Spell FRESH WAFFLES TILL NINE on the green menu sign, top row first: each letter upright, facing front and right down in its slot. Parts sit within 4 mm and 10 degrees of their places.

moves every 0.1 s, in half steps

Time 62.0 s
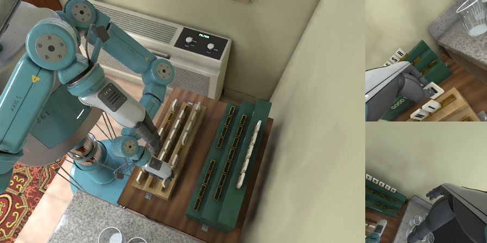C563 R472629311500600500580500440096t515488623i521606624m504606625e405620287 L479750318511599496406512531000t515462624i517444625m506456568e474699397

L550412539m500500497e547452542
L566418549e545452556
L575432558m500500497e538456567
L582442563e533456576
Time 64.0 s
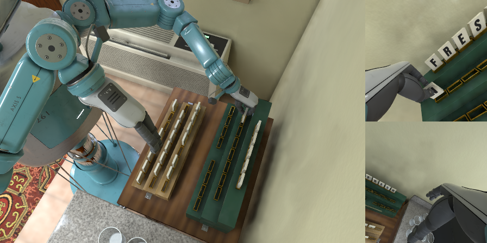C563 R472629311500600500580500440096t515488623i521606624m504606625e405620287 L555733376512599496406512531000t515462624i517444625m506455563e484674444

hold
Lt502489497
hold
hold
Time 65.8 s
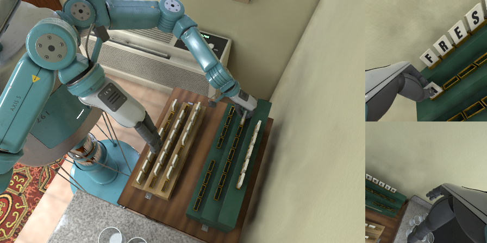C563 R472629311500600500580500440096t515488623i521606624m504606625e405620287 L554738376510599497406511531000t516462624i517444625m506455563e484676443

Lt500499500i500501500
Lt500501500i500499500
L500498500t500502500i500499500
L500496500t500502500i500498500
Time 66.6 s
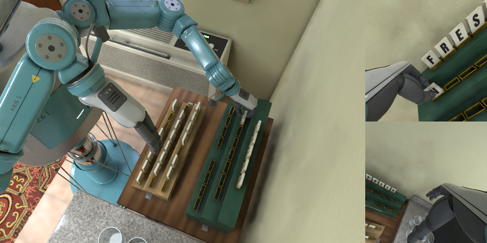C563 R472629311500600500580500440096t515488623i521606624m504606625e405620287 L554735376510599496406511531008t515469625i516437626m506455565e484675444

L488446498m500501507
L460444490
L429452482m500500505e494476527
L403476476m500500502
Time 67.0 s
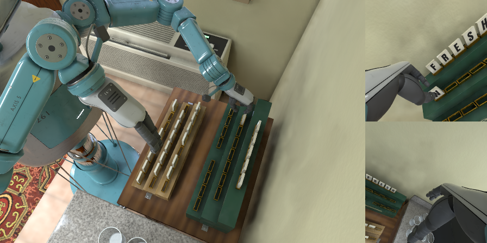C563 R472629311500600500580500440096t515488623i521606624m504606625e405620287 L546725374511599496406511531009t515470625i515436626m507456572e484671448

L393500473m500500502
L389520474500500500500
L389530474
L389538474
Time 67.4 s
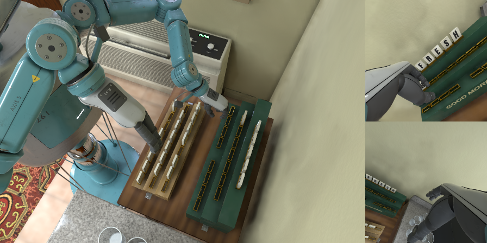C563 R472629311500600500580500440096t515488623i521606624m504606625e405620287 L527726369512599496406512531009t515470625i515436626m507457574e482672450

L393544473
L397550475e498540474
L399556474e497546468
L403562476500500500500e492554463
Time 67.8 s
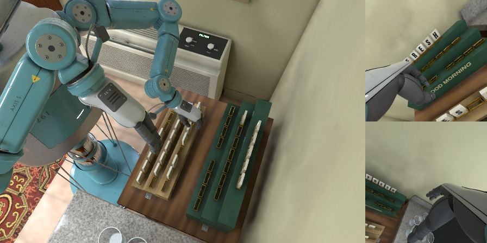C563 R472629311500600500580500440096t515488623i521606624m504606625e405620287 L502737363511599496406512531009t515470625i515436626m507457574e481681445

L406568477
L414576480
L422582481
L443584486
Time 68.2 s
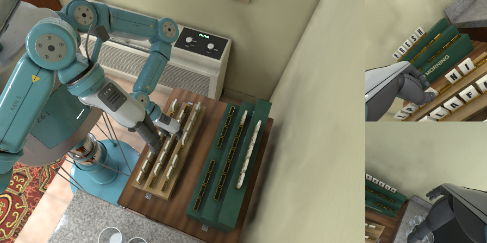C563 R472629311500600500580500440096t515488623i521606624m504606625e405620287 L484752359512599496406512531009t515470625i515436626m507457574e477694437

L462580491
L481566497e484526484
L492550499
L500528498
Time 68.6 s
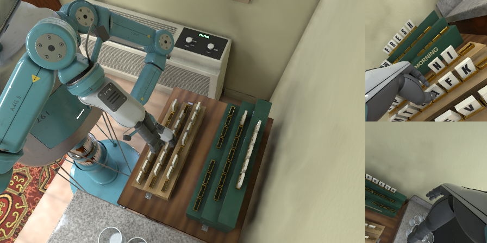C563 R472629311500600500580500440096t515488623i521606624m504606625e405620287 L479766358512599496406512531009t515470625i515436626m507457574e473701434

hold
hold
hold
Lt500494500i501506500
hold
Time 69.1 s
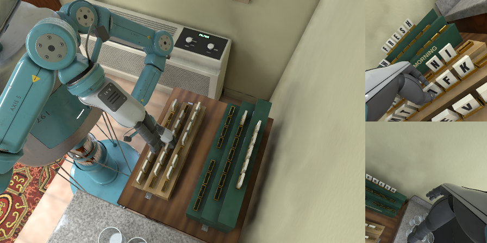C563 R472629311500600500580500440096t515488623i521606624m504606625e405620287 L479768358511599496406512531009t515470625i515436626m507457574e472702434

Lt500494500i501506500
Lt499494500i500506500
Lt499495500i500506500
Lt500498499i500503499
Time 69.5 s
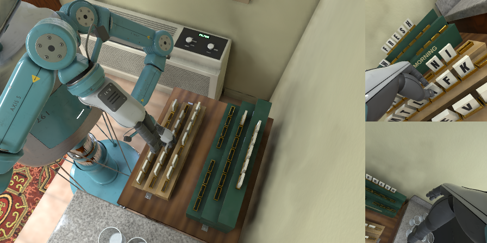C563 R472629311500600500580500440096t515488623i521606624m504606625e405620287 L479768357511599496406512531000t515463625i516443626m507457574e473702434

Lt501495497i501506497m500500499
Lt502490496i502510496m500500497
Lt501488496i502511496
Lm500500497
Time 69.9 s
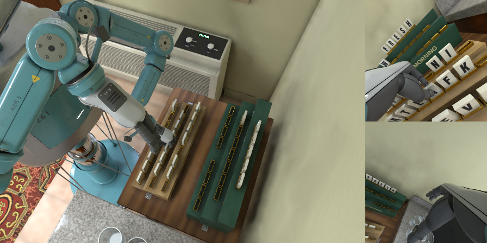C563 R472629311500600500580500440096t515488623i521606624m504606625e405620287 L479768358511599496406512531000t515463624i516445626m507456572e473702434

L500490500m500500497
L500474500m500500497
L504454501
L508432501m500500497
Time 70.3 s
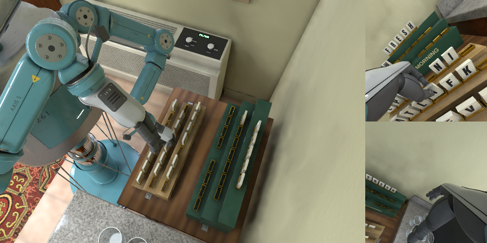C563 R472629311500600500580500440096t515488623i521606624m504606625e405620287 L479763358511599496406512531000t515463624i516445626m507456569e474700435

L522416501e526462510
L539406502m500500497e532450513
L559408505e531444520
L574418507m500500497e526442524
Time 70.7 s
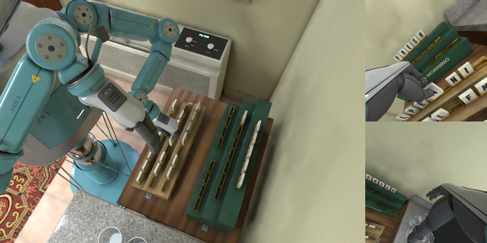C563 R472629311500600500580500440096t515488623i521606624m504606625e405620287 L485746358511599496406512531000t515463624i516445626m507456566e479691438

L588432507e520444525
L598446508e516448524
L604458509m500499499
L609466510
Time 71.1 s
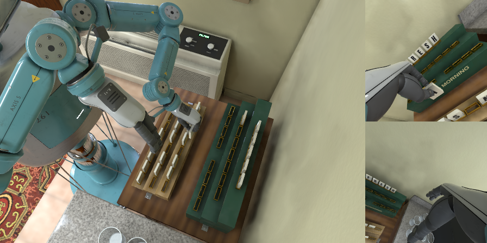C563 R472629311500600500580500440096t515488623i521606624m504606625e405620287 L506732360511599496406512531000t515462624i516445626m507456563e483680443

L611474510
L611484510
L611492510
L613500510
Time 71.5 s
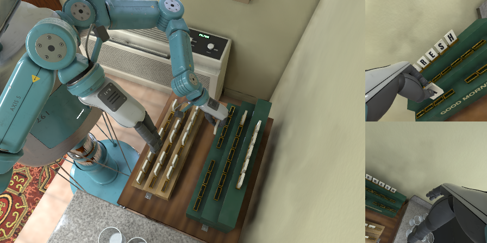C563 R472629311500600500580500440096t515488623i521606624m504606625e405620287 L527729362511599496406511531000t515462624i516445626m507455563e484676443

L602508509
L584514508e509498476
L557518506e507500481
L533522501
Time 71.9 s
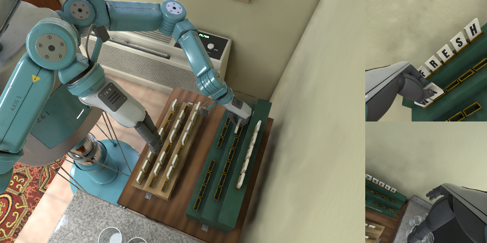C563 R472629311500600500580500440096t515488623i521606624m504606625e405620287 L547730364511599496406511531000t515462624i516445626m507455563e486675438

L514520500500500498500
hold
hold
hold
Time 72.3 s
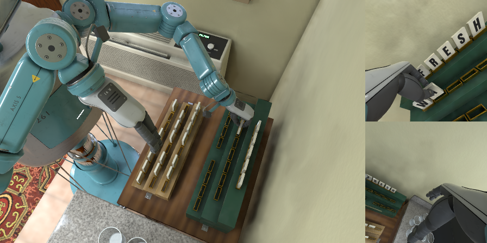C563 R472629311500600500580500440096t515488623i521606624m504606625e405620287 L550733364512599496406512531000t515462624i516445626m507455563e486676437

hold
hold
L500504500
L500508500t502490497
L500512500
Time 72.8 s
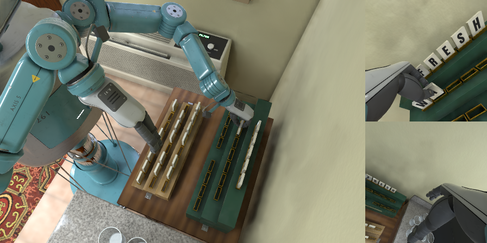C563 R472629311500600500580500440096t515488623i521606624m504606625e405620287 L549734364512599496406512531000t515463624i516445626m507455563e486677437

L500512500
L500512500
L500512500
L500512500
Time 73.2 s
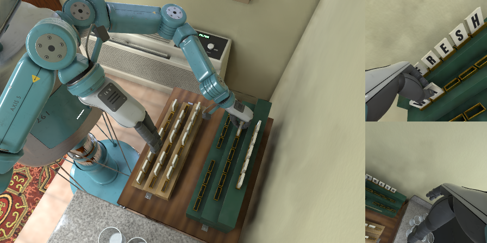C563 R472629311500600500580500440096t515488623i521606624m504606625e405620287 L549736364512599496406512531000t515463624i516445626m507455563e486678437

L500510500
L500506500
hold
hold
Li501509497
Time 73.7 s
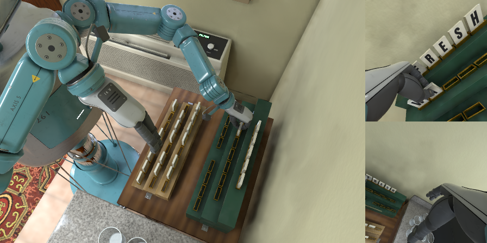C563 R472629311500600500580500440096t515488623i521606624m504606625e405620287 L550738364512599496406512531000t515463624i516445626m507455563e486679436

L500502500t501496499i501504499
L500500500t500501500i501500500
Li500499500
L500496500t500502500i499499500
